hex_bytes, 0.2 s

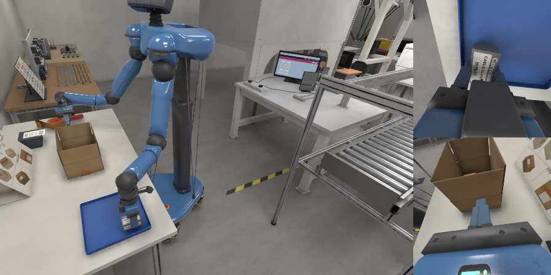R -825 706 1197, 46 47 -75, -85 1 -53, 0. L -270 825 612, 0 100 0, -46 0 89, 48. Base. Camera 870, 3 53 85, 100 -6 0

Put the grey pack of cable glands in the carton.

800800800800800800FFF82D8735A384F83180093B800800800
